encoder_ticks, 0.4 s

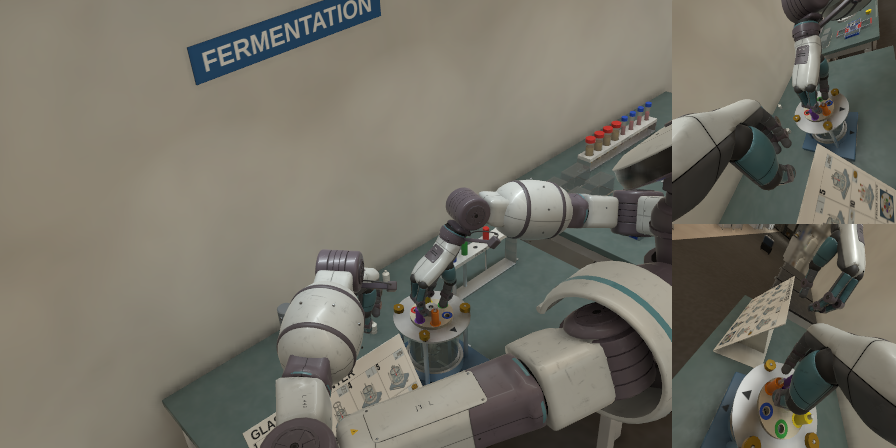R joints 66 33 -61 112 72 -70 -14, 575 51 252, 2 0 -100, 17 98 1, 17, tips 22 32 153, 23 84 154, 9 54 92. L joints 82 71 -71 122 82 -56 2, 580 243 332, 0 1 -100, -67 74 1, 30, tips 22 -33 153, 34 -84 155, 9 -83 154. Torso joints 543. Base. Camera -386 929 1378, 70 -46 -55, -61 -78 -12
2804,2425,1357,3317,2865,1252,1890,17,22,32,153,23,84,154,9,54,92,2977,2858,1239,3435,2981,1412,2073,30,22,-33,153,34,-84,155,9,-83,154,543,0,0,2048

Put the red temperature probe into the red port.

2824,2474,1401,3300,2942,1227,1830,18,22,31,153,23,85,154,9,54,92,2977,2856,1238,3435,2980,1411,2075,31,21,-33,153,33,-84,155,9,-83,154,543,0,0,2048
